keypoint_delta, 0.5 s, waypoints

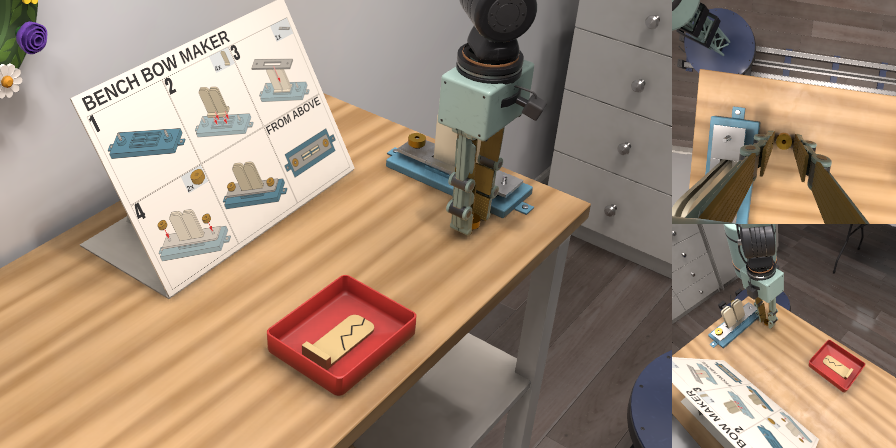R 214 850 1180, -1 100 0, -64 0 -77, 38. Base. Camera 881, 1 60 80, 100 -1 0

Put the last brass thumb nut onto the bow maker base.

R500492500487500487513500513 B500500500
